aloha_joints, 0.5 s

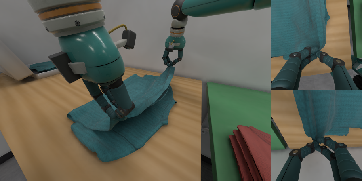R joints 80 47 -65 51 69 -78 -26, 663 -351 130, 25 -18 -95, 67 74 4, 0, tips 0 -3 144, 12 9 145, -12 -1 144. L joints 82 36 -71 118 -107 82 -49, 353 -27 132, 14 -20 -97, -84 -54 -1, 0, tips 0 5 145, 12 -5 146, -12 -5 146. Torso joints 487. Base. Head -15 30. Camera 196 -23 269, 84 -22 -50, -26 -97 0
[1.440, 0.622, -1.231, 2.063, -1.872, 1.429, -0.849, 0.00, 0.000, 0.005, 0.145, 0.012, -0.005, 0.146, -0.012, -0.005, 0.146, 1.401, 0.819, -1.127, 0.881, 1.210, -1.358, -0.458, 0.00, 0.000, -0.003, 0.144, 0.012, 0.009, 0.145, -0.012, -0.001, 0.144, 0.487, 0.000, 0.000, 0.000, -0.261, 0.523]

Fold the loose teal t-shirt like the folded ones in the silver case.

[1.437, 0.625, -1.231, 2.061, -1.871, 1.427, -0.854, 0.00, 0.000, -0.025, 0.125, 0.012, 0.019, 0.133, -0.012, 0.016, 0.133, 1.403, 0.813, -1.129, 0.872, 1.209, -1.357, -0.462, 0.00, 0.000, 0.025, 0.125, 0.012, -0.013, 0.134, -0.012, -0.020, 0.133, 0.487, 0.002, 0.002, 0.000, -0.258, 0.523]
